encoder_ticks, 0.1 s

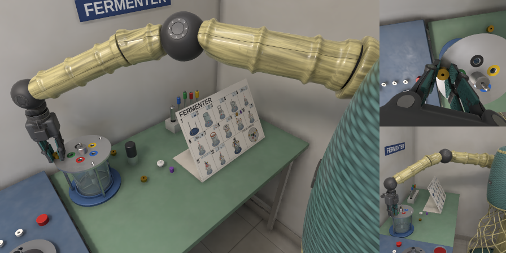R joints 100 -10 39 40 -40 -68 75, 958 136 205, -1 0 -100, -64 -77 1, 22. Torso joints 749. Base. Camera 208 408 784, 46 -66 -59, -83 -56 -2
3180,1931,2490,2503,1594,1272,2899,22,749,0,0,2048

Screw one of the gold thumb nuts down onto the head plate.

3188,1918,2455,2498,1630,1280,3190,18,750,0,0,2048
